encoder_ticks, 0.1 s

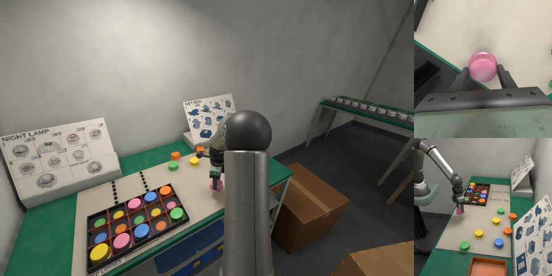R joints 35 29 8 103 -5 48 -69, 489 -244 102, 0 0 -100, 70 -71 0, 58. Torso joints 474. Base. Camera 9 103 708, 73 -45 -52, -52 -85 0
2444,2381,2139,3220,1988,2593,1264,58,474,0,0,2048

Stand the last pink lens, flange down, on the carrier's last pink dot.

2385,2368,2147,3242,1987,2585,1331,50,474,0,0,2048
